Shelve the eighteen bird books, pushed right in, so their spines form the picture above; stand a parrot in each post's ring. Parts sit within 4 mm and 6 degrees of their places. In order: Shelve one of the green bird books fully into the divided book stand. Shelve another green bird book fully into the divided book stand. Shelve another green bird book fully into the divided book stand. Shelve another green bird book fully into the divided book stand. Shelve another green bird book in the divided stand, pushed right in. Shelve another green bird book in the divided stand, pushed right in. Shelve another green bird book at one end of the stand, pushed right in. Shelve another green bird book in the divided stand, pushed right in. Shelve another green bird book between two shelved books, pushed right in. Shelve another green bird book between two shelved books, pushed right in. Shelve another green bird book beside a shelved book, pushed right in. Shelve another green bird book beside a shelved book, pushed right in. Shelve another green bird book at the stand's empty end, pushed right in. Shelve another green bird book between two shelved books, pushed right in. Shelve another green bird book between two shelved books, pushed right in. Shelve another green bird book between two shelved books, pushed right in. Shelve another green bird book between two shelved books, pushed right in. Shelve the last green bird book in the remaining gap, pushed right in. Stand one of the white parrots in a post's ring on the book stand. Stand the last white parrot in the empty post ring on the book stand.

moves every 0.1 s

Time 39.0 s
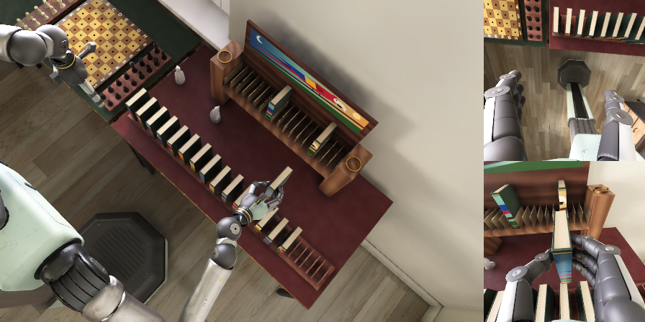C572 R540814330564541565572498430019t500479644i523516647m500516646r477516646e468803210 L396761392500600500574500433126t500576645i523426647m500426647r477426647e320686389

R468497544e506519535
R467497545e503521539
R468497544e500520540
R467497545e500517542
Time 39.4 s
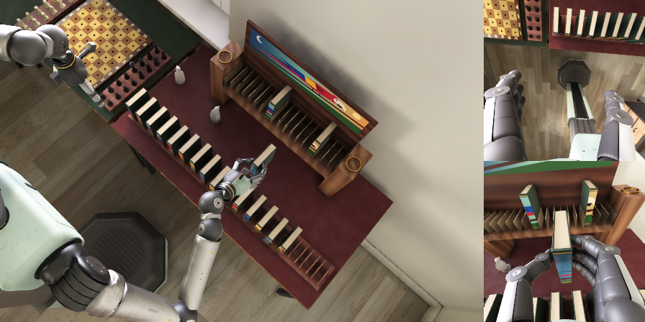C572 R527814350564541565572498430019t500479644i523516647m500516646r477516646e469812226 L396761392500600500574500433126t500576645i523426647m500426647r477426647e320686389

R469497543e501513541
R468497545e504508542
R468497545e507501542
R468497544e509496543
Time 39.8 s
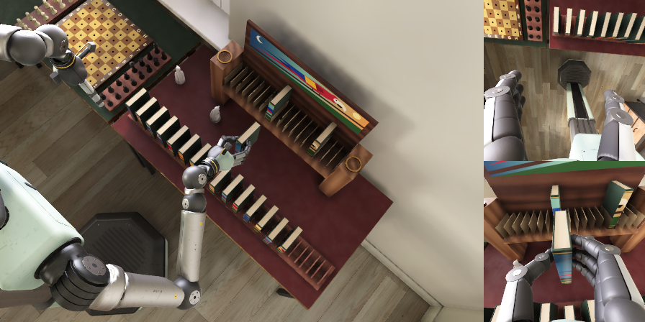C572 R513813371564541565572498431019t500479644i523516647m500516646r477516646e471815244 L396761392500600500574500433126t500576645i523426647m500426647r477426647e320686389

R468497543501500500500e510492544
R468497543e510489547
R468497545e507487550
R469497544e503487550
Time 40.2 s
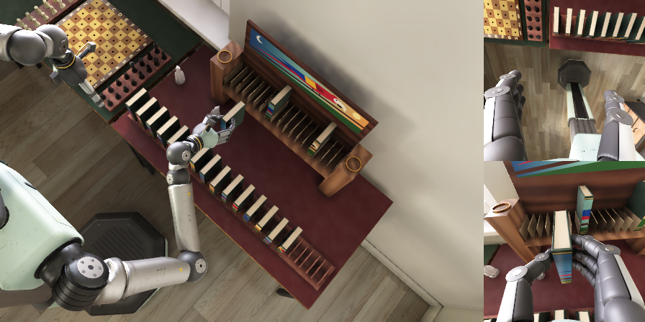C572 R502813388564541565572498430019t500479644i523516647m500516646r477516646e475811264 L396761392500600500574500433126t500576645i523426647m500426647r477426647e320686389

R471497540e498488546
R478497534e494492538
R490498528e490497529
R503498522500499501500e489501521
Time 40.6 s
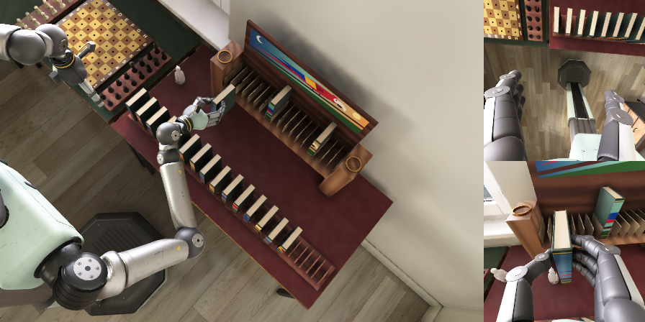C572 R493812406564541565572498430019t500479644i523516647m500516646r477516646e474807281 L395761392501600500574499433126t500576645i523426647m500426647r477426647e319686389

R509498516e490503514
R510499511501500500500
R507499507
R505497503
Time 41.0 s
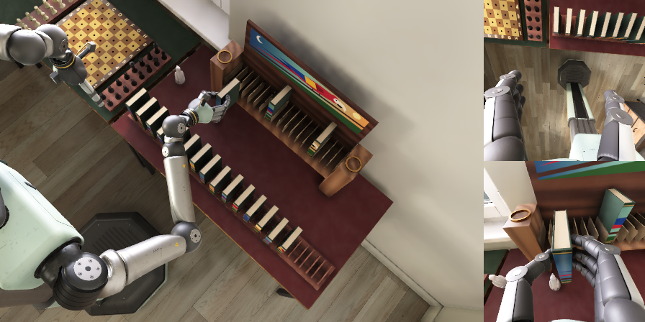C572 R498812411564541565572498430019t500479644i523516647m500516646r477516646e471807286 L395761392500600500574499433126t500576645i523426647m500426647r477426647e319686389

hold
R499498499
hold
Ri500484493r500488496
hold
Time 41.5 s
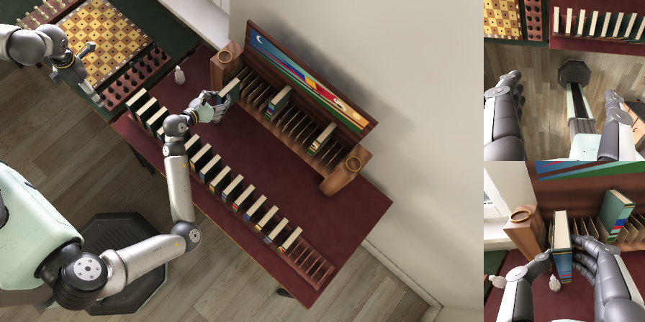C572 R498812411564541565572498431019t500479644i523516646m500516646r477516646e471807286 L395761392501600500574499433126t500576645i523426647m500426647r477426647e319686389

hold
R500498498
R501498497
hold
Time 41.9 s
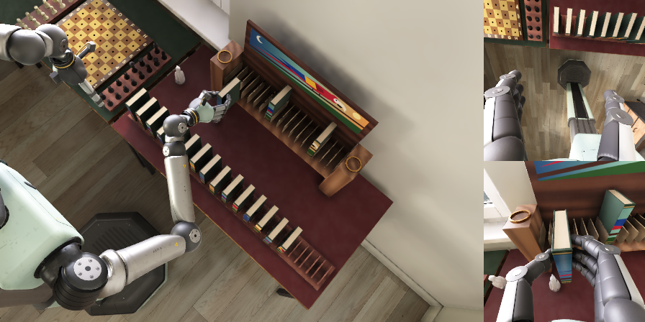C572 R498812411564541565572498431019t500479644i523516646m500516646r477516646e471807286 L395761392501600500574499433126t500576645i523426647m500426647r477426647e319686389

hold
hold
R501499500
R503499502501499499500
R506499505
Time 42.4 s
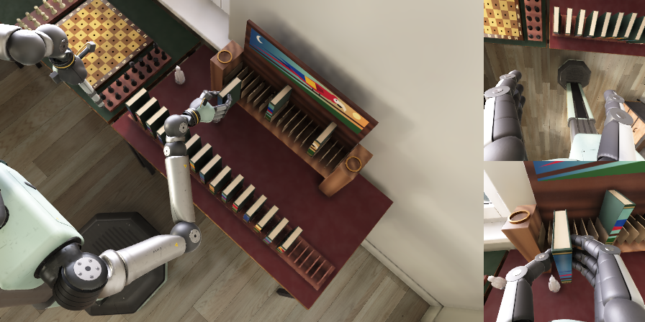C572 R499812411564540566572498431019t500479644i523516646m500516646r477516646e471807286 L395761392501600500574499433126t500576645i523426647m500426647r477426647e319686389

R507499507501500499500
R504498505
R501498500
hold
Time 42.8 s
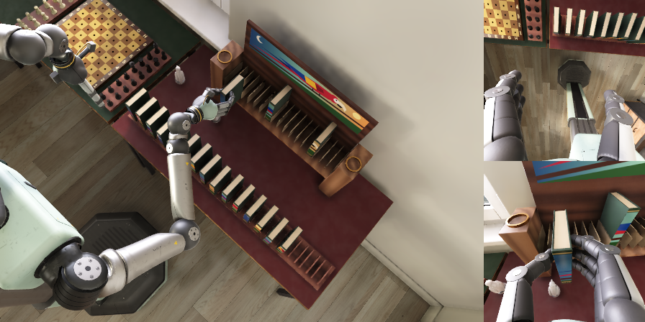C572 R501812414564540566572498431019t500479644i523516646m500516646r477516646e470807288 L395761392501600500574499433126t500576645i523426647m500426647r477426647e319686389

hold
R509498509
R519498520
R522499525e494490523
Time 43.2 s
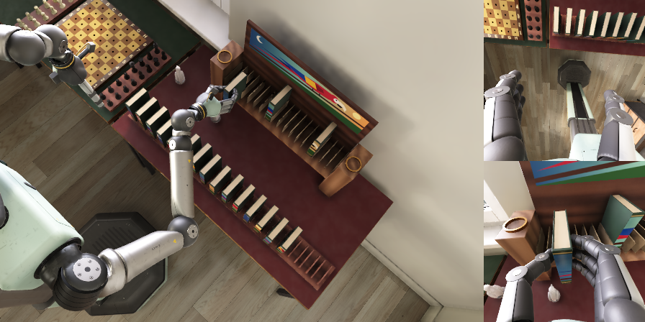C572 R504812417564539566572498431019t500479644i523516646m500516646r477516646e468806291 L395761392501600500574499433126t500576645i523426647m500426647r477426647e319686389

R521500524e495487523
R521498523e494485524
R520497521
R515499516
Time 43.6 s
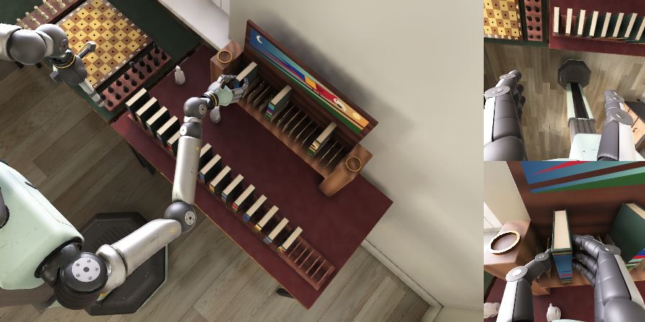C572 R514813428564540566572498431019t500479644i523516646m500516646r477516646e466800301 L395761392500600500574499433126t500576645i523426647m500426647r477426647e319686389

R509501510
R504503504
R501503500
R502503501
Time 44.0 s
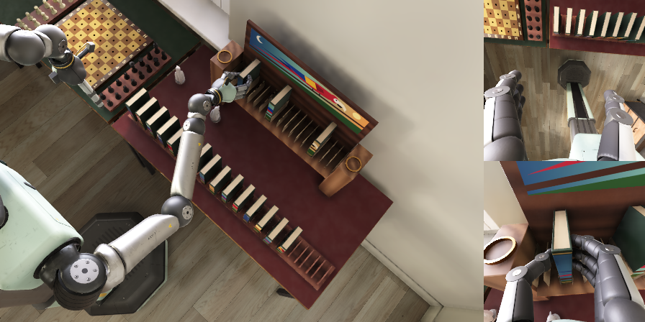C572 R517813432564539566572498431019t500479644i523516646m500516646r477516646e464799305 L395761392501600500574499433126t500576645i523426647m500426647r477426647e319686389

hold
R502501500
hold
Rt500517494i500488495m500490497r500491497
Rt500506498i500496498m500497499r500497499
Rt500499500i500501500m500501500r500501500
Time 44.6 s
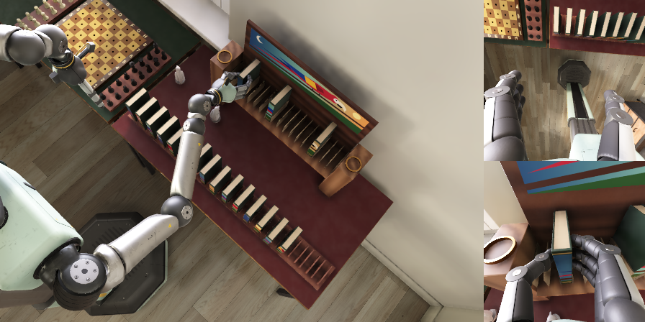C572 R517814432564539566572498431020t500479644i523517646m500517646r477517646e464799305 L395761392501600500574499433126t500576645i523426647m500426647r477426647e320686389

hold
Rt500499500m500501500
Ri500501500r500501500
Rt500498500i500503500m500503500r500503500
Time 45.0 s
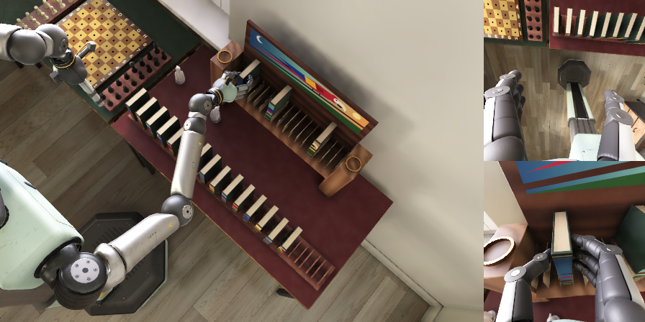C572 R518814432564539566572498431024t500477644i523518646m500518647r477518646e464798305 L395761392500600500574499433126t500576645i523426647m500426647r477426647e320686389

R499500498t500497500i500504500r500504500
Rr500502500
Ri500503500m500504500r500503500
R498499496t500500501m500503500
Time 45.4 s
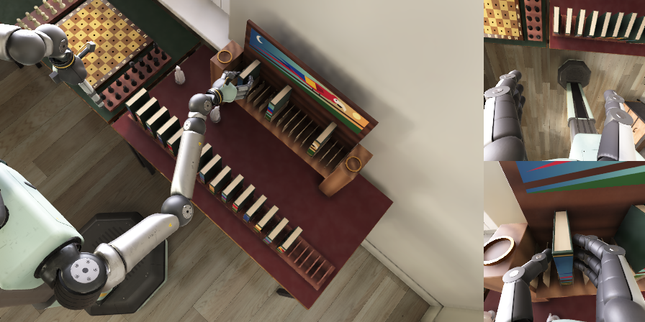C572 R518814432564539566572498431029t500474645i523522646m500521647r477522646e464798305 L395761392501600500574499433126t500576645i523426647m500426647r477426647e319686389

R489498486i500502500r500502500
R480498474e508516476
R479498462r500501500e512518466
R483498452e513519458
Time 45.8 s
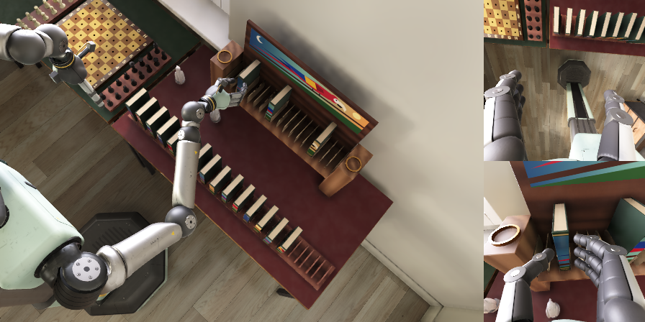C572 R511814423564539566572498431031t500474645i523524646m500524647r477523646e468805295 L395761392501600500574499433126t500576645i523426647m500426647r477426647e319686389

R494500447e512518454
R505503447500500501500e511515452
R510504446e509513450
R511503447e505511450
